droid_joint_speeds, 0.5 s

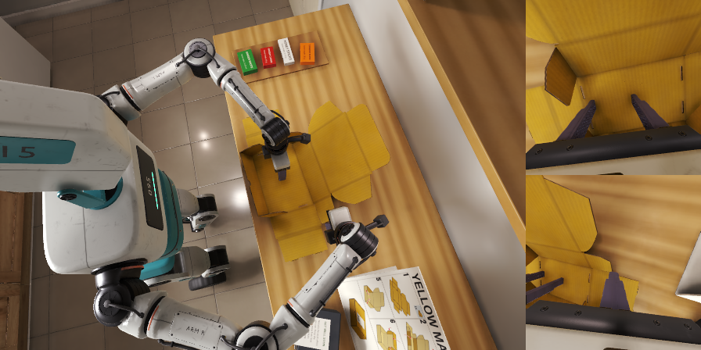R joints 93 34 -92 66 107 -82 30, 578 -182 933, -2 28 -96, 1 -96 -28, 0. L joints 92 21 -99 87 92 -82 64, 487 74 875, 1 0 -100, -3 -100 0, 84. Torso joints 341. Base. Camera 410 -283 1852, 1 33 -94, 96 -26 -8

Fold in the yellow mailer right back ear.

[-0.19, -0.46, 0.05, -0.72, -0.04, 0.05, -0.28, 1.00, 0.00, 0.00, 0.00, 0.00, 0.00, 0.00, 0.00, 0.34, 0.000, 0.000, 0.000, 0.000]
